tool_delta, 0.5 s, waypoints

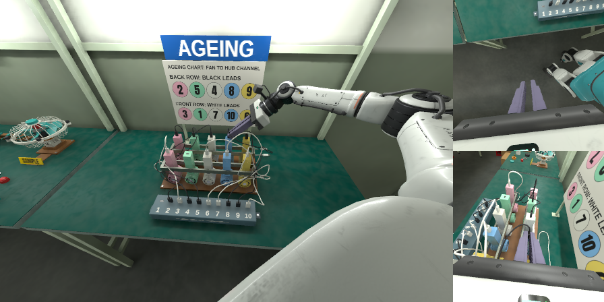R 21 376 522, -72 69 4, 6 0 100, 6. L -384 223 -13, 0 100 0, 100 0 -4, 14. Base. Head -31 42. Camera 563, 0 67 74, 100 0 0

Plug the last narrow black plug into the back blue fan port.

R501500499500499500522 L499500501500501501500 B500500500 E500500
